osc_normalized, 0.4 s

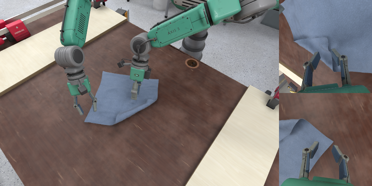R 740 -217 798, 34 39 -86, 74 -68 -2, 41. L 579 -90 799, 39 9 -92, -88 -24 -40, 34. Base. Camera 921 113 1386, -50 -27 -82, -50 87 2

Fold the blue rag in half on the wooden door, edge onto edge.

[0.045, -0.017, -0.082, 0.021, -0.032, 0.053, 0.30, 0.001, -0.042, -0.076, 0.026, -0.023, -0.080, 0.41, 0.000, 0.000, 0.000]
